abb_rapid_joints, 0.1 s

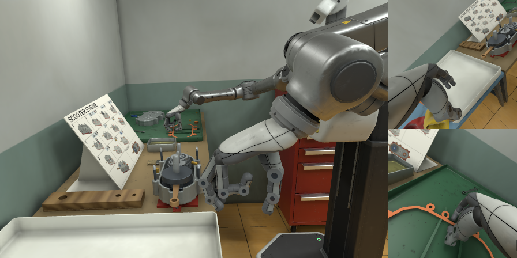R joints 26 68 -29 101 57 -56 35, 662 -460 791, 0 12 -99, 100 0 0, 6, tips 17 35 122, 18 67 124, 7 47 80, -11 43 72. L joints 28 128 -44 111 137 -35 -24, 459 598 1003, 0 0 -100, -97 25 0, 58, tips 13 -14 134, 26 -88 135, 7 -88 135, -11 -44 71. Torso joints 613. Base. Camera 527 974 1243, 1 -96 -30, -100 0 -4
T_ROB_R: MoveAbsJ [26.2,67.8,-28.9,101.0,57.4,-55.8,34.8], vmax, fine, tool0;
T_ROB_R: g_MoveTo 6.2;
T_ROB_R: Set_thumb [17.1,34.7,122.2];
T_ROB_R: Set_index [18.4,67.3,123.6];
T_ROB_R: Set_middle [6.7,47.0,79.9];
T_ROB_R: Set_ring [-10.5,43.3,71.7];
T_ROB_L: MoveAbsJ [28.2,128.4,-43.6,111.3,136.5,-34.7,-24.1], vmax, fine, tool0;
T_ROB_L: g_MoveTo 58.2;
T_ROB_L: Set_thumb [12.6,-13.6,133.6];
T_ROB_L: Set_index [26.1,-87.9,135.5];
T_ROB_L: Set_middle [7.3,-88.3,135.3];
T_ROB_L: Set_ring [-10.6,-43.7,71.2];
Set_torso [613.0];
Set_base [0.0,0.0,0.0];

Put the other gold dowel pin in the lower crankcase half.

T_ROB_R: g_MoveTo 0.0;
T_ROB_R: Set_thumb [18.1,39.7,122.2];
T_ROB_R: Set_index [19.4,62.3,123.6];
T_ROB_R: Set_middle [6.7,47.1,79.8];
T_ROB_R: Set_ring [-10.6,43.5,70.9];
T_ROB_L: g_MoveTo 58.7;
T_ROB_L: Set_thumb [12.7,-13.3,133.4];
T_ROB_L: Set_index [26.1,-88.1,135.5];
T_ROB_L: Set_middle [7.3,-88.9,135.3];
T_ROB_L: Set_ring [-10.5,-43.7,71.3];
Set_base [0.1,-0.2,0.0];
